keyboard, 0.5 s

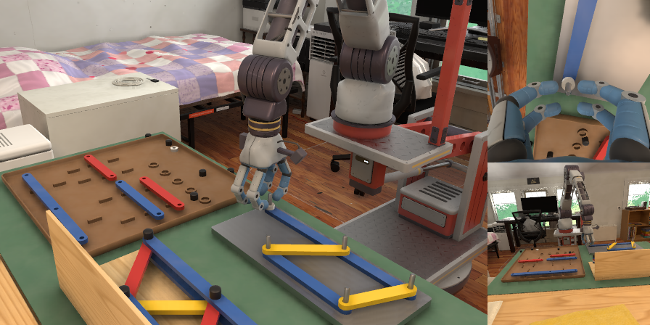R 41 477 850, 0 100 0, -61 0 -80, 26, tips 18 -21 130, 18 20 130, -18 20 130, -18 -20 130. Base. Camera 508, 0 42 91, 100 -1 0

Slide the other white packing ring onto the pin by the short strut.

> a23 r29 w36 i2 e11 j2 x1 thumb 0 0 1 index 0 0 2 middle 0 1 2 ring 0 -1 2
